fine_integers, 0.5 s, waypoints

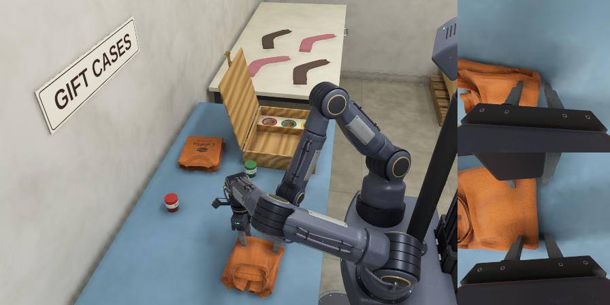R 389 21 18, 14 16 -98, -4 -99 -16, 44. L 501 16 19, -14 16 -98, -6 -99 -15, 45. Base. Camera 280 912 1113, 22 -76 -61, -97 -25 -5
38873,2072,1823,-29725,753,-2098,4412,50071,1610,1882,-29734,799,2157,4502,0,0,0

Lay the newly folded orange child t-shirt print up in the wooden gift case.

38937,2520,1624,-29566,775,-1986,3229,50109,2118,1713,-29615,637,2099,3224,-3,-2,0
